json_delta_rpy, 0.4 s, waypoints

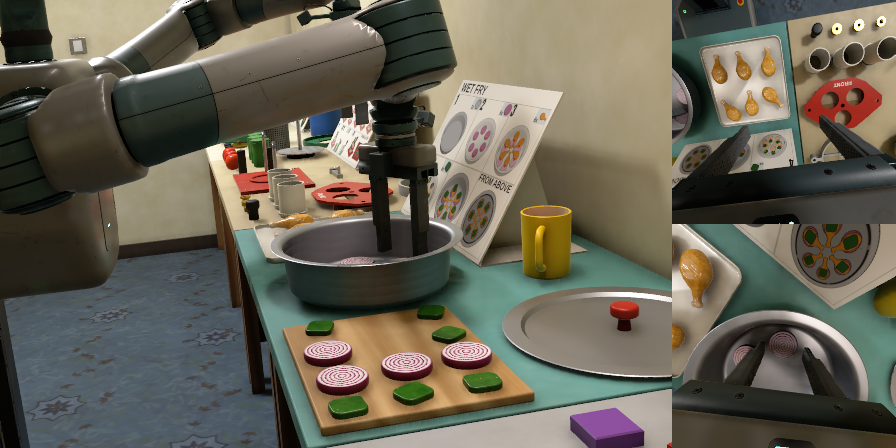R 566 36 41, 0 0 -100, 50 -87 0, 69. L 584 410 217, 0 0 -100, 0 100 0, 128. Base. Camera 244 -1159 391, 17 96 -24, 98 -20 -7

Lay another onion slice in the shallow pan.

{"right": {"position": {"x": -45.7, "y": -79.4, "z": 61.1}, "rotation": {"roll": 0.1, "pitch": -0.2, "yaw": -15.9}}, "left": {"position": {"x": -0.2, "y": -0.4, "z": 0.3}}}
